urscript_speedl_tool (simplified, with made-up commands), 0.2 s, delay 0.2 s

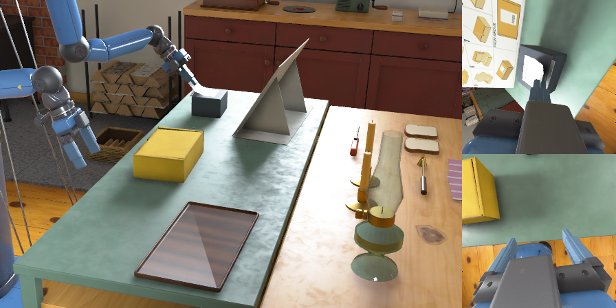R -367 700 1575, 42 91 -7, -17 0 -99, 94. L -121 710 2288, 66 74 -14, -72 67 16, 0. Base. Camera 819, 1 40 92, 100 -3 0

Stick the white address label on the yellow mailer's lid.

right: speedl(in_tool([0.000, 0.000, 0.000, 0.00, 0.00, 0.00]), a=5)
right: rq_move(1)
left: speedl(in_tool([0.000, -0.047, -0.044, 0.00, 0.00, 0.00]), a=5)
left: rq_move(254)
set_base([0.000, 0.000, 0.00])
